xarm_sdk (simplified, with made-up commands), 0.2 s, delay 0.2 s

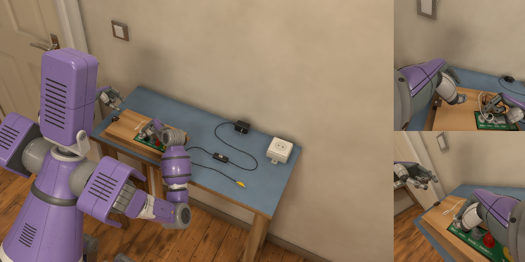R 486 6 59, -22 71 -67, 93 35 6, 1, tips 16 35 125, 16 57 126, 7 45 64, -10 43 57. L 510 128 145, 21 -74 -64, -96 -27 0, 20, tips 15 -22 124, 15 -71 125, 7 -43 74, -10 -40 66. Base. Camera -382 -677 1202, 62 31 -72, 47 -88 3
right.set_servo_cartesian([485.6, 5.8, 59.4, 174.6, -47.9, 114.8])
right.set_gripper_position(7)
right.move_thumb(16.5, 34.8, 124.8)
right.move_index(16.3, 56.5, 126.5)
right.move_middle(6.8, 44.7, 64.0)
right.move_ring(-10.2, 42.9, 56.5)
left.set_servo_cartesian([510.2, 128.2, 145.4, -179.9, -50.0, -74.3])
left.set_gripper_position(178)
left.move_thumb(14.8, -22.3, 124.1)
left.move_index(15.1, -71.4, 125.0)
left.move_middle(6.7, -43.3, 74.1)
left.move_ring(-10.0, -40.5, 65.7)
base.move(0.0, 0.0, 0.0)

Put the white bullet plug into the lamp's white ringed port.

right.set_servo_cartesian([485.1, 6.2, 54.3, 175.0, -47.8, 114.6])
right.set_gripper_position(4)
right.move_thumb(18.0, 61.9, 113.2)
right.move_index(21.0, 29.2, 113.3)
right.move_middle(6.8, 44.6, 63.8)
right.move_ring(-10.2, 42.0, 56.2)
left.set_servo_cartesian([510.6, 128.3, 145.2, -180.0, -50.0, -74.3])
left.set_gripper_position(175)
left.move_thumb(15.1, -23.1, 124.1)
left.move_index(14.3, -71.8, 125.0)
left.move_middle(6.6, -43.4, 74.3)
left.move_ring(-10.0, -40.3, 65.4)
base.move(-0.1, 0.0, 0.0)
